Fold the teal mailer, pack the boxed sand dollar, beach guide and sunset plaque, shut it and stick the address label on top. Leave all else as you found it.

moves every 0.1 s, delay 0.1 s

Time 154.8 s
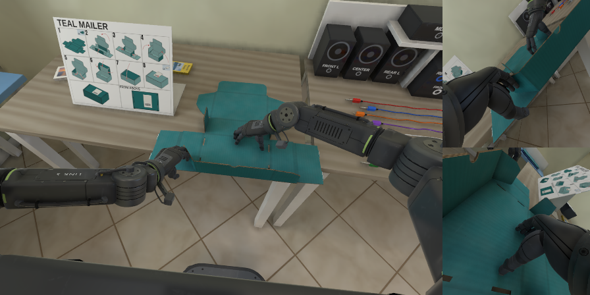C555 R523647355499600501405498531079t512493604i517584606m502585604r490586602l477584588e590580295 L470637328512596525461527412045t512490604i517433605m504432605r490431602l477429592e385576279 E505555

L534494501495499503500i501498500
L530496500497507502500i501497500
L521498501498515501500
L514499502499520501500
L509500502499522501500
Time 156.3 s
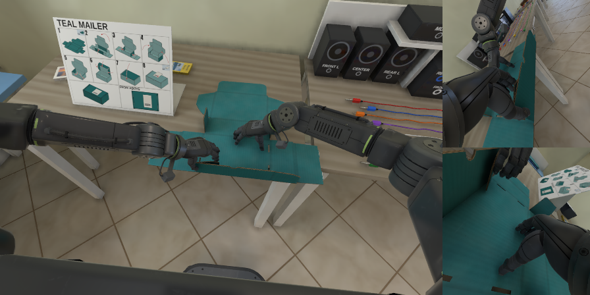C555 R522647355499600501405498531079t512493604i517584606m503585604r490586602l477584588e589580295 L487635329513599506409515460048t513491604i518431605m504431605r490431602l477429592e398559300 E505555

L500500500t499497500
hold
Li501501501
Lt498497500
hold
Li500501500
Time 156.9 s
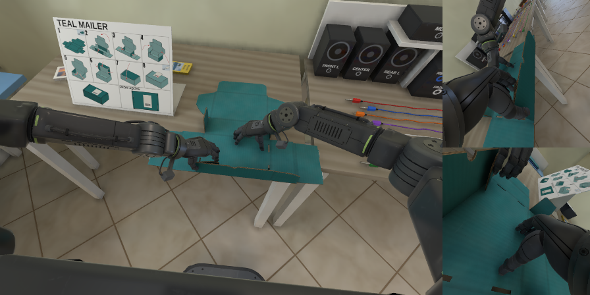C555 R522647355499600501405498531079t512493604i517584606m503585604r490586602l477584588e589580295 L487635329513599505409514460047t513490605i518431606m504431605r490431602l477429592e398558301 E505555

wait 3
Li499501499
L501501501
hold
Lt498497500i500501500
hold
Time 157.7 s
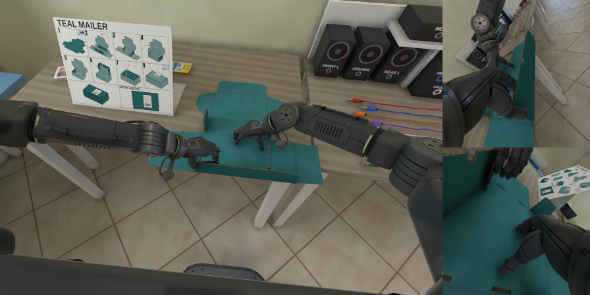C555 R522647355499600501405498531079t512493604i517584606m503585604r490586602l477584588e589580295 L487635329513599505409514460046t513490605i517431605m504431605r490431602l477429592e398558301 E505555

hold
R503498498t501515502i500495501m501496502r500493500l500496502e502494502 Lt498504500i501495500m500494500r500494500l500497500
R506485500t502531501i500486502m501491502 Lt498511500i501487500m500489500r500489500l500493499
R511470504t503547495i500477502m501485501 Lt498519499i501480499m500484500r500485500l500489497
R515458508500498499500t503543490i500478500m500487500r500498500 L501498499t499522496i501478496m500484500r500485500l500489495
R522452511500494500500t504534482i500474492m500478496r500494500l500496502 L506490499t500518494i500485495l499490495
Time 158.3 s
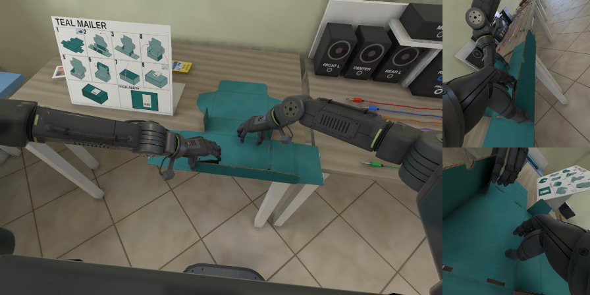C556 R525640355500600500405500530029t514529604i517566608m503574605r490579602l477580590e591576294 L487635329513599505409514460076t511505605i518414605m503418605r490418602l477420590e398557299 E505555

R528454516501491501500t498484503i500496498m500487500r500484500l500483502 L510481502501500501500t501509497i500498499l499494497
R535466524504489503500t497468507i500510499m500498500r500488500l500488501 L512469504503498503500t501499501i499504502m500499500l499496498
R531481523506490504500t497468508m500506501l500494500 L509468504504497503500t502495502l500498499
R519494514 L504479502504498502500t501494502
L501492500502499501500
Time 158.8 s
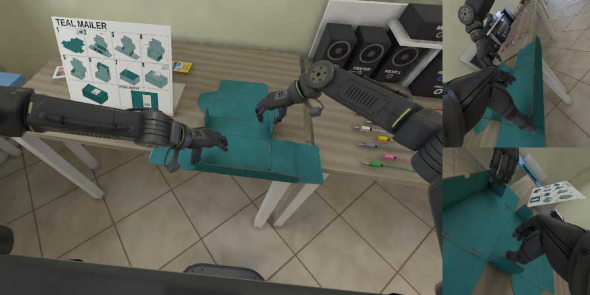C556 R537625364496600505402495517035t513517604i517564605m503564605r490566602l477567592e594570294 L490625331510599509410513459081t513513602i518411604m503410605r490410602l476412586e399553301 E505555

hold
hold
R500499499500500500500 L500499499
hold
R503499501501499500500 L500497499
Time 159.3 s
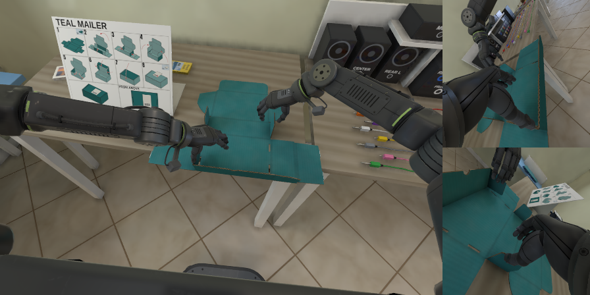C555 R538625365495600505401494516039t512513604i517565605m503565605r490566602l476567592e594571294 L490624331509599510410513458081t513510603i517410604m503410605r490410602l476412586e399552301 E505555

R506499503502498501500 L501493499501499501500
R509505506503497501500 L510493507501501506500
R511514507503496502500 L523498519500503513500
R510524507503497502500 L535509529498506517500
R507530504 L541522532497507518500
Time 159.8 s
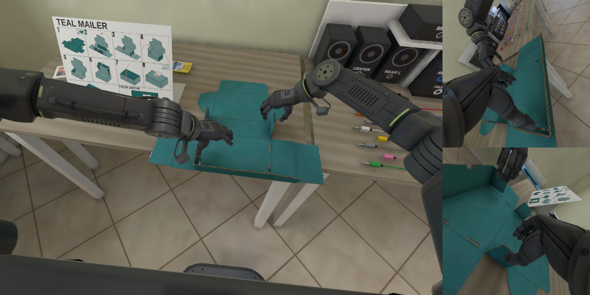C555 R542628367493599508401492512039t512513604i517565605m503565605r490566602l476567592e593572295 L495623335500600510408504460081t513510603i517410604m503410605r490410602l476412586e405549305 E505555

R503524501 L537534527496506511500
R500513499 L528544518496503502500e547523516
L517546510496501494500e526535507
L509543506496500489500e510539501
L504535503496500489500e500540497
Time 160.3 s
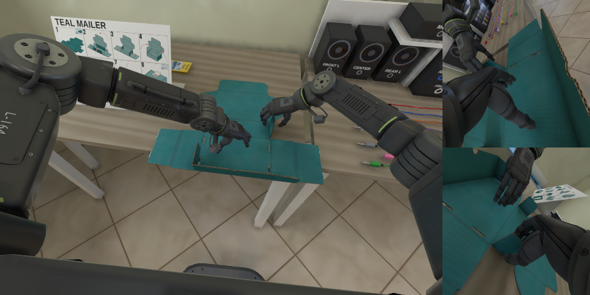C556 R542635368492599510401491511039t512513604i517565605m503565605r490566602l476567592e589577295 L508639345492600503406493467081t513510603i517410604m503410605r490410602l476412586e430551316 E505555

L501528501e498533496
L500518499
L498512498
hold
L499510498m500499502
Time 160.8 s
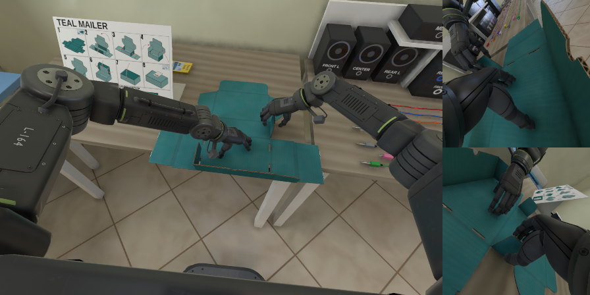C555 R542635369492599510401491511039t512513604i517565605m503565605r490566602l476567592e589577296 L510646347502600501406502467081t513511603i517410604m504411604r490410602l476412586e430562316 E505555

hold
Lm499498502
Lt499499500m499497502
hold
Lt499498500m499496502
R501500501 Lm499496502
Lt499497500
Lt500496501m499496502
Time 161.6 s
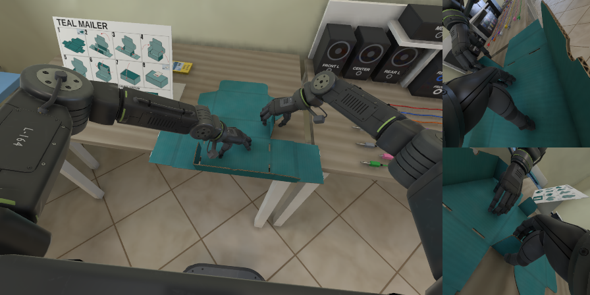C555 R542635369493599510401491511039t512513604i517565605m503565605r490566602l476567592e589577296 L510646347503600502406503467081t513511602i517410604m504412605r490410602l476412586e430562316 E505555

R501501501 Lt500495501
Lt500493502m499495502
hold
hold
Lt500495501
Lt500496501
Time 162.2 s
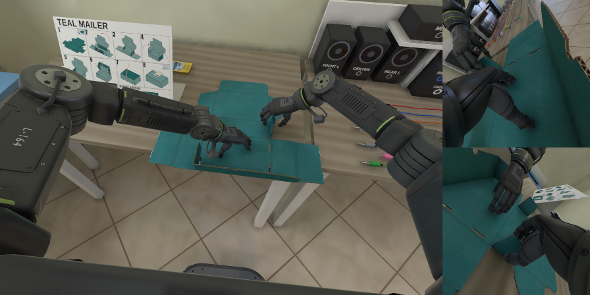C555 R543635369493599510401491511039t512513604i517565605m503565605r490566602l476567592e589577297 L510646347503600502406504467081t513510603i517410604m504411606r490410602l476412586e430562316 E505555

Lm498495500
Lt500497500
Lm498494499
hold
Lt500496501
hold
hold
Lm498494500
hold
Lm498493501
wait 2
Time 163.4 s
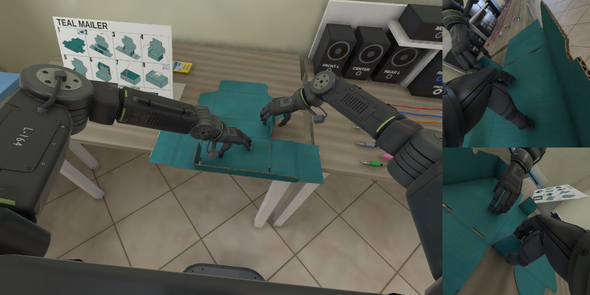C555 R543635369493599510401491511039t512513604i517565605m503565605r490566602l476567592e589577297 L510646347502600502406503467081t513509603i517410604m503411605r490410602l476412586e430562316 E505555

Rt500505500i500496500m500496500r500495500l500496500
Lt500497501
Rt500505500i500496500m500496500r500495500l500496500
Rt500504500i500496500m500496500r500494500l500496500
Rt500504500i500496500m500496500r500494500l500496500 Lm499492499
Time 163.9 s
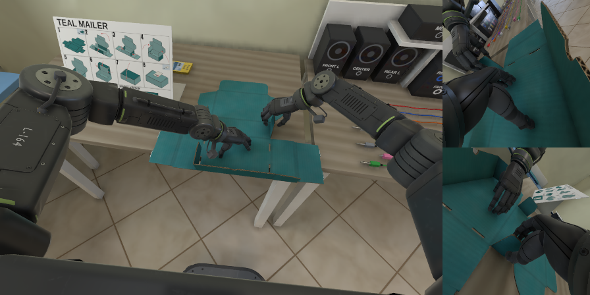C555 R543635369493599510401491511030t512518604i517561605m503561605r490561602l476563592e589577297 L510646347503600502406503467081t513510603i517410604m503411606r490410602l476412586e430562316 E505555

Ri500496500m500496500r500494500l500495500
Rt500503500i500496500m500496500r500494500l501495500
Rt500503500i500496500m500496500r500494500l501494500
Rt500504500i500496500m500496500r500494500l500494500
Rt500504500i500496500m500496500r500494500l500495500 Lm498491499
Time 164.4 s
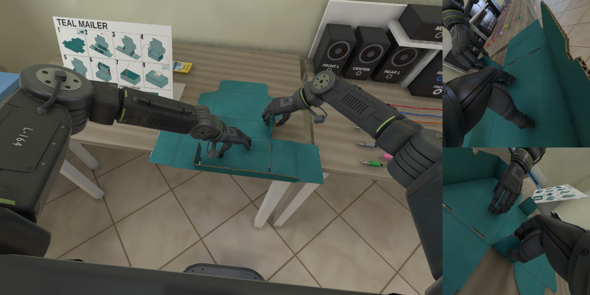C555 R543635369493599510401491511019t513523604i517554605m503555605r490551603l477555592e589577297 L510646347502600502406503467081t513509603i517410604m503411605r490410602l476412586e430562316 E505555

Rt500504500i500496500m500496500r500494500l500494500
Rt500504500i500496500m500496500r500494500l500494500 Lm498492500
Rt500504500i500496500m500496500l500494500 Lt501497500
Rt500504500i500496500m500496500l500495500 Lm500499501
Rt500504500i500496500m500496500 Lm500502501
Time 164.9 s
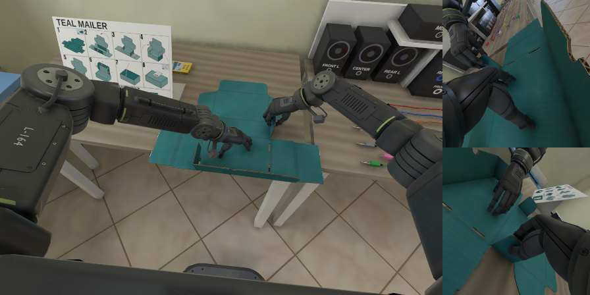C555 R542635369492599510401491511008t513529604i517548605m503549605r490543603l477546592e589577296 L510646347501600501406501467081t513510603i517410604m502403604r490410602l476412586e430562316 E505555

Rt500499500i500496500m500496500 Lt500496501m500504502
Rt500499500i500495500m500496500r500499499 Li500501500m500506502
Rt500502499i500498500m500501500l500498500 Lm501507502
Rt501512497i500496498m500499499r500498499l500500499 Lm501508503
Rt502520493i500493496m500497498l500498500 Lm501509503
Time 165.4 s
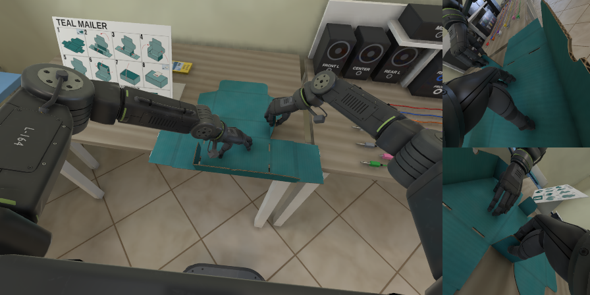C555 R542635369492599510401491511002t513529604i517543605m503545605r489543602l476543592e589577296 L510646347501600501406502467081t513511602i517411604m502403604r490410602l476412586e430562316 E505555

Rt502523491i499491495m500495498r501497499 Lm501510503
Ri499490495r501495498l501498499 Lm501512503
R500498496500500499500l502497499 Lm501513503
R500495489499501496500 Lm501514503
R499494482499502494500 Lm501515503
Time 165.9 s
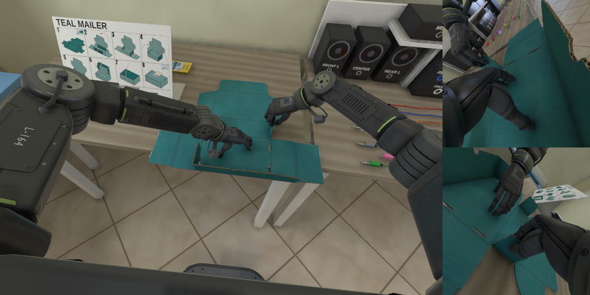C555 R543635368493599510401492511000t512532604i517543604m503543604r489543602l476543592e589577296 L510646347502600501406502467081t513511602i518411604m503404604r490410602l476412586e430562316 E505555

R498495478499502494500l501498499e520488491 Lm501516503
R497498476499501494500i499491496l500499499e517490492 Lm500517503
R496501476498501494500t504522490l499499500 Lt499495501m498518504
R495505476498501494500l499500500 Lm498518504
R494509477498501494500t506521491 Lm495518504
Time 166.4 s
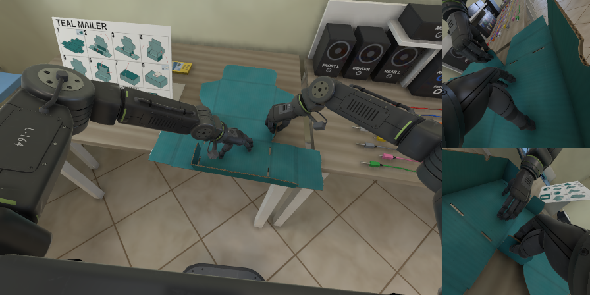C555 R542634360503600509401502513000t510532604i516543604m503543604r489542602l477541592e597573292 L510647346502600501405502468081t513511602i518411604m508407604r490410602l476412586e430562316 E505555

R495513478498500494500t508521491 Lm495519503
R496518480498500494500 Lt498495501m494520503
R497521484498501494500 Lm496520503
R497523488498502495500 Lm496520503
R497523493498503497500 Lm496519503
